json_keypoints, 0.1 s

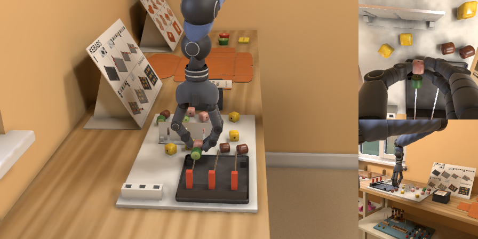R 630 101 65, 0 1 -100, -95 -30 0, 21, tips 0 -22 176, 15 21 178, -15 21 178. Base. Camera 147 1182 651, 41 -82 -40, -90 -43 -4
{"arm": {"points": [629.8, 100.2, 185.1, 649.7, 107.5, 65.2, 610.5, 95.1, 65.0], "thumb": [0.0, -22.4, 176.4], "index": [15.2, 21.0, 178.0], "middle": [-15.2, 21.5, 177.9]}, "base": [0.0, 0.0, 0.000]}

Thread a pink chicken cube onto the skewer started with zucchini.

{"arm": {"points": [630.0, 103.1, 185.0, 643.0, 108.0, 65.1, 617.4, 100.6, 65.0], "thumb": [0.0, -8.9, 171.5], "index": [15.2, 9.3, 174.1], "middle": [-15.2, 10.8, 174.2]}}
